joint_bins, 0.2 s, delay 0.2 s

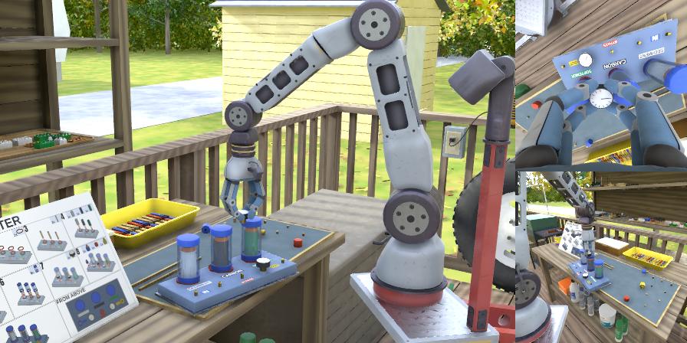R joints 30 9 122 0 49 -49, 670 -209 190, 0 -1 -100, 95 32 0, 7, tips 20 -11 145, 18 13 145, -18 12 145, -18 -12 145. Torso joints 319. Base. Camera 914 1265 670, -18 -95 -24, -98 18 1

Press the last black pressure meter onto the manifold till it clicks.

111 137 127 128 121 90 0 128 128 128 128 128 128 128 128 128 128 128 128 128 128 128 128
